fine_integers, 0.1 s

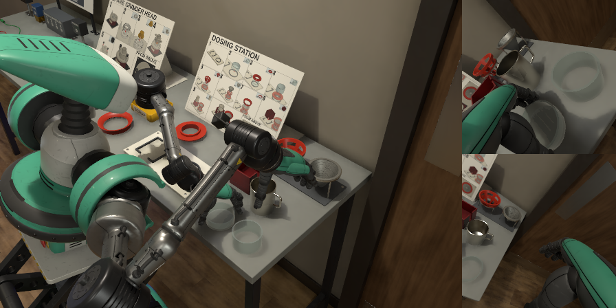R 339 -417 305, 0 0 -100, 100 0 0, 96, tips 15 -12 123, 21 106 124, 4 106 125, -13 107 122, -28 104 102. L 353 -189 24, 0 0 -100, -97 26 0, 96, tips 15 11 123, 21 -104 125, 4 -104 125, -12 -105 122, -28 -103 103. Base. Camera -152 -876 957, 48 60 -64, 78 -62 0
33875,-41694,30495,-22211,-22211,-4,9600,1494,-1204,12306,2112,10564,12424,394,10632,12533,-1255,10668,12163,-2816,10435,10223,35270,-18865,2416,-19066,24934,65,9600,1510,1067,12342,2109,-10383,12486,403,-10425,12529,-1247,-10484,12159,-2814,-10316,10291,0,0,0

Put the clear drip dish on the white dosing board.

33876,-41688,30482,-22213,-22208,5,9600,1492,-1200,12307,2112,10562,12425,393,10631,12533,-1256,10666,12164,-2816,10434,10224,35271,-18858,2425,-19076,24934,63,9114,1510,267,12442,2109,-9783,12586,403,-9925,12529,-1247,-9984,12159,-2814,-10116,10391,-3,1,0
